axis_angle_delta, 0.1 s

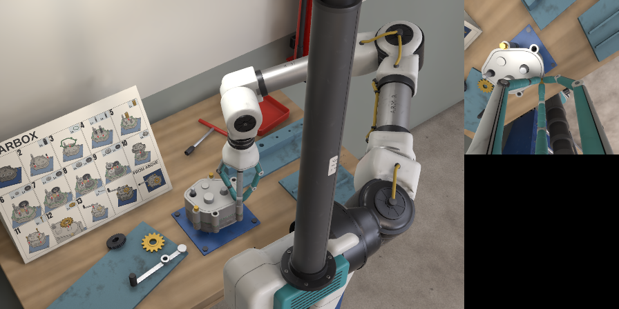R 396 -146 120, 0 0 -100, -90 -43 0, 6, tips 0 -9 200, 8 5 199, -8 5 200. Base. Camera -408 406 1342, 56 -37 -74, -54 -84 1

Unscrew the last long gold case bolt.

position: -0.1 0.0 0.0; rotation: 0.00 0.00 1.00 41.5; gripper: 0.0; thumb: 0.0 0.9 -0.3; index: -0.9 -0.5 -0.3; middle: 1.0 -0.6 -0.4
base: 0.0 0.0 0.0
